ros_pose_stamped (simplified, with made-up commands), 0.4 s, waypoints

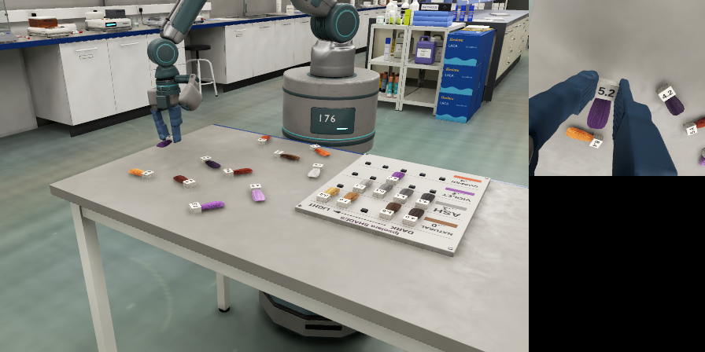R 362 -486 64, 2 7 -100, 28 96 7, 25. Base. Camera 1616 -144 478, -92 -6 -39, -6 100 0
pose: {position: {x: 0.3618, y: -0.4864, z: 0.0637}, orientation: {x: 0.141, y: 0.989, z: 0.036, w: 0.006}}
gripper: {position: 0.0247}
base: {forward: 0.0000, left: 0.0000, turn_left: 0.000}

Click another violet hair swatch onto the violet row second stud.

pose: {position: {x: 0.3958, y: -0.3808, z: 0.0670}, orientation: {x: -0.096, y: 0.994, z: 0.041, w: -0.006}}
gripper: {position: 0.0000}
base: {forward: -0.0001, left: -0.0001, turn_left: 0.000}
